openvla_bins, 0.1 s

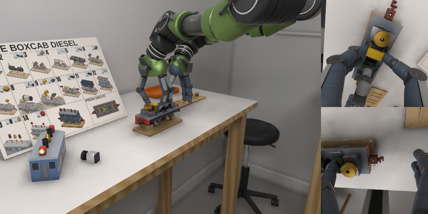R 52 -24 980, -10 97 22, 61 -11 78, 126, tips 0 -76 145, 12 74 146, -12 74 146. L -18 -12 892, 5 96 28, -92 -7 38, 26, tips 0 20 146, 12 -18 150, -12 -28 147. Base. Camera 351, 2 -95 -31

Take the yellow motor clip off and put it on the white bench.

128 128 128 128 128 128 239 128 128 129 128 128 128 128 128 128 128 127 128 128 128 128 21 128 128 128 128 128 128 128 128 128 128 128 128
